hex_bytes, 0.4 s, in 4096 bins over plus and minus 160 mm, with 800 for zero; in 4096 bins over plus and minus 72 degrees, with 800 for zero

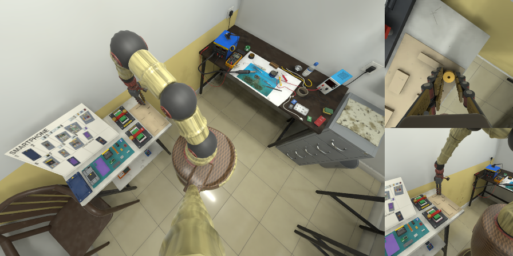R -395 885 571, -1 100 -1, 15 1 99, 25. Camera 1736, 0 93 36, 100 0 0

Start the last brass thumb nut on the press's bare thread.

7F47B86828067FC747D99
